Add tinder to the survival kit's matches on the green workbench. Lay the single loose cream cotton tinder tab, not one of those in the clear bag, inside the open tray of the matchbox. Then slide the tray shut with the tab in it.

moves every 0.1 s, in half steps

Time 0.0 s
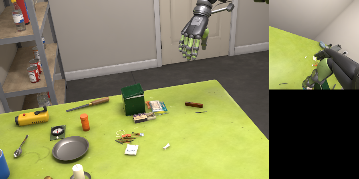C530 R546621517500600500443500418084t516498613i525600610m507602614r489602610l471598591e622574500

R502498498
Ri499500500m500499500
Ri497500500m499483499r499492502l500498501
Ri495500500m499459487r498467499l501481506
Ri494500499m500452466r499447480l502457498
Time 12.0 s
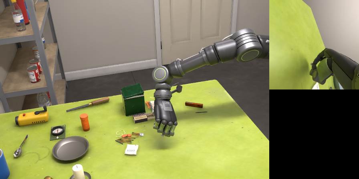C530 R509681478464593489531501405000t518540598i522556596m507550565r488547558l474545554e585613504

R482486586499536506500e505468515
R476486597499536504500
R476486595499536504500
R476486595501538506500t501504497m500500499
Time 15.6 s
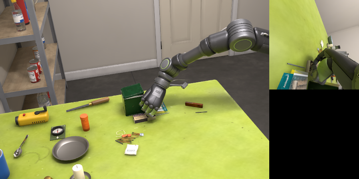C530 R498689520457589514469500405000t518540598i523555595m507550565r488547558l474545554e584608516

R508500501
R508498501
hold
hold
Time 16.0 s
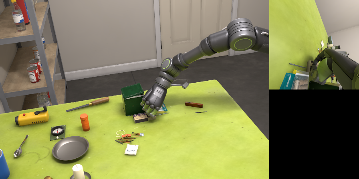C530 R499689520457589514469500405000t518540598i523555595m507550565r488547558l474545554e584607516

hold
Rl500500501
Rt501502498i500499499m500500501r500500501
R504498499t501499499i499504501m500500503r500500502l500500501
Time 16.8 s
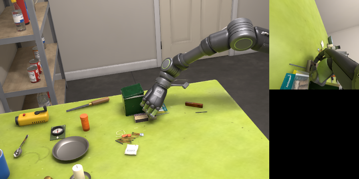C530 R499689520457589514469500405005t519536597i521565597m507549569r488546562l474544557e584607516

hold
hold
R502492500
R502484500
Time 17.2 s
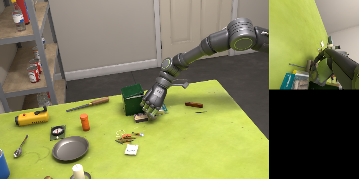C530 R499689520457589514469500405006t519536597i521566597m507550570r488546564l474544558e584607516

R502472500
R502464500
R502460500e508488489
R502464498
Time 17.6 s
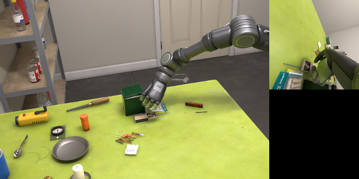C530 R499682520457589514469500405006t519536597i521566597m507550570r488546564l474544558e586604515

R502472498
R500482500
R502488500
hold
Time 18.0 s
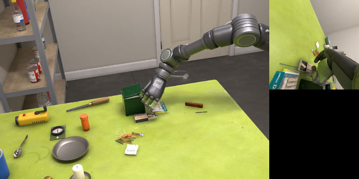C530 R499679520457589514469500405006t519536597i521566597m507550570r488546564l474544558e587603514

hold
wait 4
Rt500498502i500502503m500500502
Rt499492508i499510510m499501514r500498507l500499502
Rt498480515i500523514m498514533r500500527l501498515
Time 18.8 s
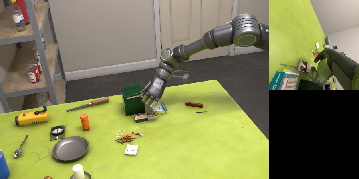C530 R499679520457589514469500405014t518531602i520572604m506549579r488544568l474543559e587603514

Rt498471514i502530509m499541540r499524545l499514534
Rt499473509i504523502m501546529r499553539l496541534
Rt500481502i504511498r499549521l496551519
Rt500489500i503503499m501517501r502535500l497541501
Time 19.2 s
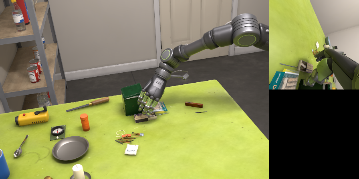C530 R499679520457589514469500405079t516502614i524598610m506595615r487592613l471584596e587603514

Rm500510499r502515496l500519495
Rt500500499i501498501m500501500r502503499l501504498
R502498498498510500500t500508500i500494502m500493500r501495500l501496502
R501498496493522497500t500512500m500489500r500490500l501495503
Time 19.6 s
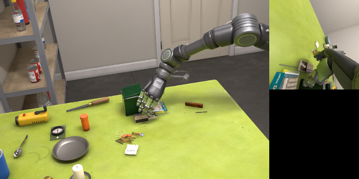C530 R499679520458590515465499406075t516503613i525593612m506595615r489594612l471592594e587603513

R501498494489530496500t500511500i500495501m500491499l501495502
R503500496487532495500t500504500i500496501m500497500l500498501
R503500496487532495500t500503500m500498500r500501499l500499501
R503502496487532495500i500498500r500501500
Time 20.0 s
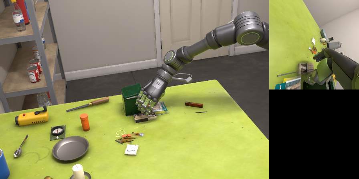C530 R499680519464592515446492416062t516510614i525587613m506589614r488589611l471589595e588601512

R501502496489534496500t500499500i501500500m501500500l500501500
R501504496489534496500t500500499r500499500l500499500e505500485
R501504496487534493500t500505500i500499500m500499500
R502508498487532493500t500507500i499497501m500498500
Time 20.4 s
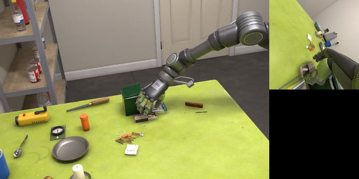C530 R499681519471595514428488432059t516512613i525586613m507589614r488588611l472586596e590600509

R502508498487532495500t500501500i500502500m499500500
R502508498489532496500i500502500m499500500
R500506498489532496500m500501500
R500508498489528496500m501500500
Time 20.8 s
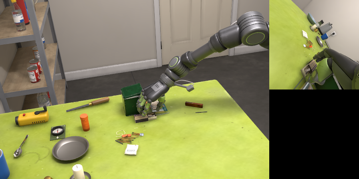C530 R499683518477597512414486450059t516513613i525588613m506588614r488588611l472585596e591600508

R502506500493522497500
R502504500496512499500
R502500498498506500500
Rm499500500
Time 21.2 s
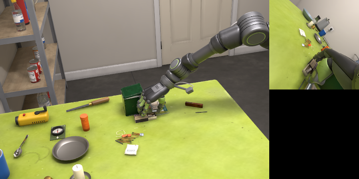C530 R499684518479597510410486458060t516512613i525588613m507588614r488588611l472585596e591600507

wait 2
R502498500
R502502500
R502506500
R502508498
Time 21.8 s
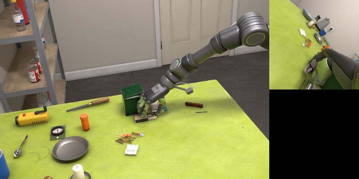C530 R499685518480597510410486458060t516512613i525588613m506588614r488588611l472585596e590600507

R502508498
R502506498
R502506500
R502508500
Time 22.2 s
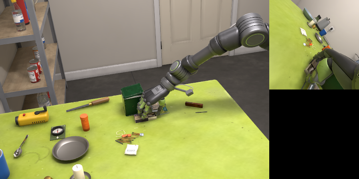C530 R499687518479597510410486458060t516512613i525588613m506588614r488588611l472585596e590601507

R502508500
R502508500
R502498500
Rm501500500
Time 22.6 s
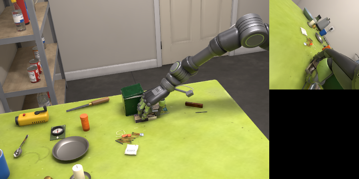C530 R499687518479597510411485458060t516512613i525588613m506589614r488588611l472585596e589601508

hold
hold
hold
hold
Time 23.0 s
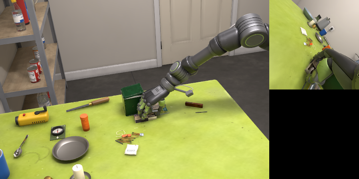C530 R499687518479597510410485458060t516512613i525588613m507588614r488588611l472585596e589601508

hold
Rt500501500r500498500l500501500
R500500498502500502500t500506500i500497500m500498500
R498500498501498504500t501512499i500494501m500497500r500496500l500499500
R496502497501498504500t501518498i500492501m500495500
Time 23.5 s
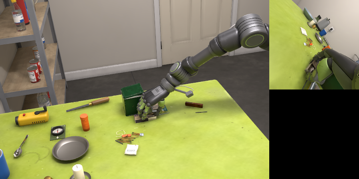C530 R498687518478597511411484457050t517519613i525584613m507587614r488585611l472585597e589601507

R496500497501498504500t501512498r500496500l500497501
R496502497501498506500t501512498i499494501m500496500
R496502497499498506500
R496502497499498506500t500511498i500492500m500492500r500494500l500494501
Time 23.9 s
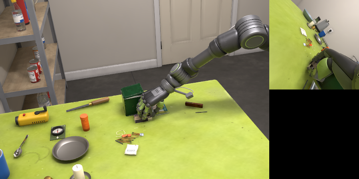C530 R497687517474596510412481456032t518532611i524577614m507582614r488582611l472583597e589602507

R496502497501498506500t500509498i500493500r500493500l500493502
R496502497500498508500t500508498i500493500m500492499r500492500l500493501
R498502500499498508500t500505499i500494500m500492499r500493500l500494501
R498502500499498508500t500499501i500497500r500493500l500494501
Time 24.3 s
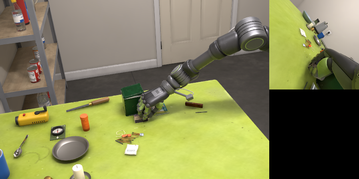C530 R496687517468594509414476455016t517539610i524569614m507574614r489573611l472574599e589604506

R498502500499496508500t500495502i501500500m500497500
R498502500498496510500t500496502i501500500m500498500r500496500l501496500
R498502500498496510500t500498501i500499500m500498500r500499500l501499500
R496500499498494512500t500502500i499498500m500497500
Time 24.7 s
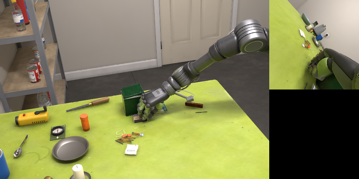C530 R495688517462592508417470453018t517535612i525568614m507571613r489569611l472570599e588605505

R496500497497492514500t500504499i499498500r500498500l500499500
R498500500495490515500t500505499i500497500m500497500r500497500l500496500
R500500500493488513500t500505499m500497500r500496500
Rt500502500m500498500l500497500
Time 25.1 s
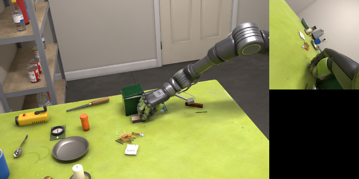C530 R494688517454589502424461448011t517540611i525565613m507569614r489566611l472567599e587608506

R500498500t500500501r500498500
R500500498m500499500r500498500l500498500
Rt500501500m500499500r500499500l500500501
Rt500503499i500498500m500498500
